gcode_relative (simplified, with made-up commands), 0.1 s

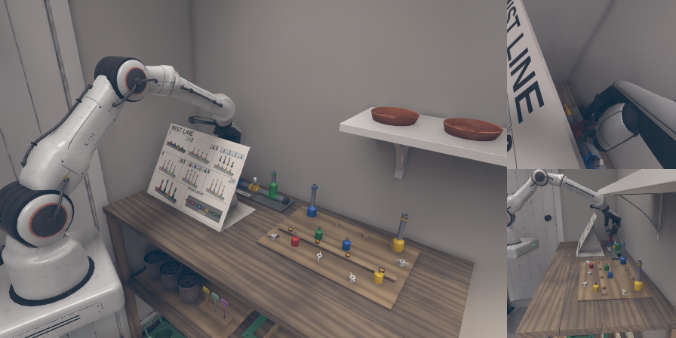R 722 375 111, 0 0 -100, 61 80 0, 22, tips 21 44 176, 34 88 177, 8 88 177, -14 57 94, -30 55 85. Base. Camera 110 -727 639, 52 74 -41, 82 -57 2

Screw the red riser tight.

G91 G1 X0.0 Y0.0 Z0.0 A0.0 B0.0 C0.0 S20.0
M100 (thumb) 0.0 2.5 0.0
M100 (index) 0.0 -1.5 0.0
M100 (middle) 0.0 -2.0 0.0
